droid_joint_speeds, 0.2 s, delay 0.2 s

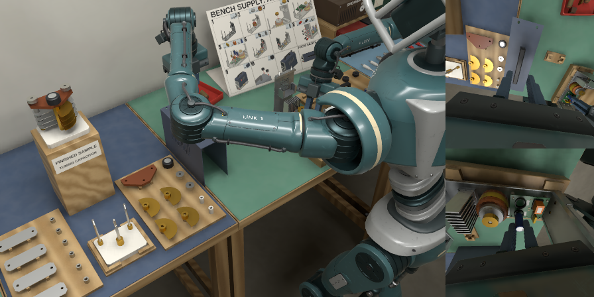R joints 79 27 -88 112 -91 72 -28, 353 13 88, -12 34 -93, -94 -35 0, 16. L joints 100 54 -85 85 95 -104 32, 502 330 242, 0 0 -100, 0 -100 0, 30. Torso joints 439. Base. Camera -458 839 1001, 63 -40 -67, -57 -82 -4

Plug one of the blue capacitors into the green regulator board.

[-0.02, 0.01, -0.01, 0.00, -0.02, -0.01, -0.01, 1.00, 0.00, 0.00, 0.00, 0.00, 0.00, 0.00, 0.00, 0.72, 0.000, 0.000, 0.000, 0.00]
